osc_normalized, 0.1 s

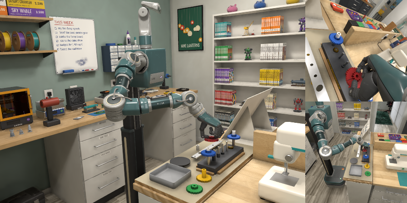R 524 -152 130, -1 0 -100, 88 48 -1, 12, tips 18 27 106, 18 64 108, 6 44 66, -10 42 58, -21 41 53. Base. Camera 991 -1192 550, -60 78 -20, 80 60 -5

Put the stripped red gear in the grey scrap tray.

[-0.050, -0.142, 0.007, 0.000, -0.002, 0.041, 0.81, 0.000, 0.000, 0.000, 0.000, 0.000, 0.000, 0.000, 0.000, 0.000, 0.000, 0.000, 0.000, 0.000, 0.000, 0.000, 0.000, 0.000, 0.000]
